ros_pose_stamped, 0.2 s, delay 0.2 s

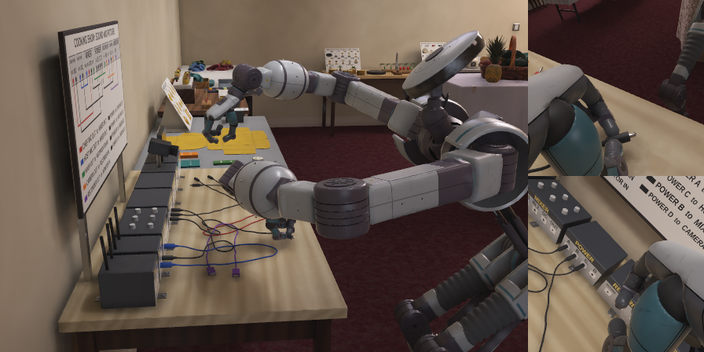R 780 -385 229, 0 0 -100, 93 37 0, 5, tips 24 40 133, 27 77 135, 9 54 92. L 592 -6 25, -28 20 -94, 59 81 0, 0, tips 24 -44 133, 27 -68 136, 9 -54 81. Base. Camera 791 1507 702, -8 -95 -30, -100 9 0
right_pose: {position: {x: 0.7799, y: -0.3845, z: 0.2289}, orientation: {x: 0.562, y: 0.827, z: -0.001, w: 0.002}}
right_gripper: {position: 0.0053}
right_thumb: {thumb_x: 0.0244, thumb_y: 0.0398, thumb_z: 0.1329}
right_index: {index_x: 0.0266, index_y: 0.0767, index_z: 0.1351}
right_middle: {middle_x: 0.0088, middle_y: 0.0543, middle_z: 0.0924}
left_pose: {position: {x: 0.5921, y: -0.0063, z: 0.0250}, orientation: {x: -0.303, y: -0.937, z: -0.055, w: 0.165}}
left_gripper: {position: 0.0000}
left_thumb: {thumb_x: 0.0239, thumb_y: -0.0436, thumb_z: 0.1329}
left_index: {index_x: 0.0273, index_y: -0.0681, index_z: 0.1356}
left_middle: {middle_x: 0.0090, middle_y: -0.0543, middle_z: 0.0813}
base: {forward: 0.0000, left: 0.0000, turn_left: 0.000}

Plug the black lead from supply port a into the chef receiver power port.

right_pose: {position: {x: 0.7802, y: -0.3844, z: 0.2288}, orientation: {x: 0.563, y: 0.827, z: -0.001, w: 0.002}}
right_gripper: {position: 0.0056}
right_thumb: {thumb_x: 0.0243, thumb_y: 0.0398, thumb_z: 0.1330}
right_index: {index_x: 0.0263, index_y: 0.0771, index_z: 0.1350}
right_middle: {middle_x: 0.0088, middle_y: 0.0548, middle_z: 0.0919}
left_pose: {position: {x: 0.5926, y: -0.0061, z: 0.0411}, orientation: {x: -0.303, y: -0.937, z: -0.054, w: 0.165}}
left_gripper: {position: 0.0005}
left_thumb: {thumb_x: 0.0254, thumb_y: -0.0528, thumb_z: 0.1284}
left_index: {index_x: 0.0294, index_y: -0.0591, index_z: 0.1303}
left_middle: {middle_x: 0.0090, middle_y: -0.0558, middle_z: 0.0786}
